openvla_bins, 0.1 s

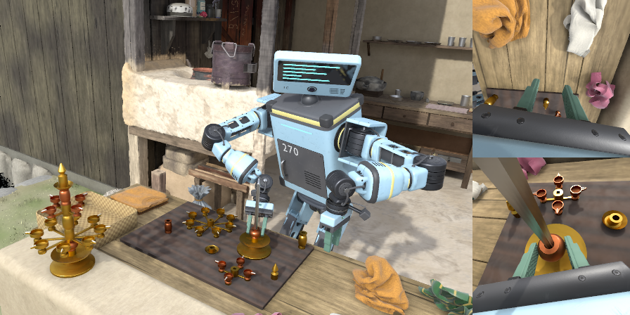R 77 296 1538, -19 88 -44, -97 -12 19, 47. L 302 275 1221, -4 94 35, -67 23 -71, 43. Base. Camera 900, 5 -94 -34

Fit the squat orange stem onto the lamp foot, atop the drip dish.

128 128 128 128 128 128 135 128 128 128 128 128 128 99 128 128 128
